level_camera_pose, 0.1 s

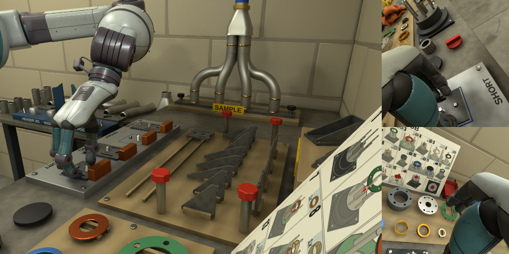R -342 -27 210, 0 100 0, 71 0 -71, 119, tips 21 -14 152, 30 130 154, 6 130 155. L -225 266 528, 0 100 0, 31 0 95, 38, tips 21 -32 154, 30 -88 155, 6 -94 155. Base. Camera 295, 1 33 94, 100 -2 0
R415493303500600500571500429119t500500500i500500500m500500500 L444566382500600500531500595038t500500500i500500500m500500500 B500500500

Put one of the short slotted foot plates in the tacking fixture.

L444567382500600501531499595045t500508500i500496500m500502500
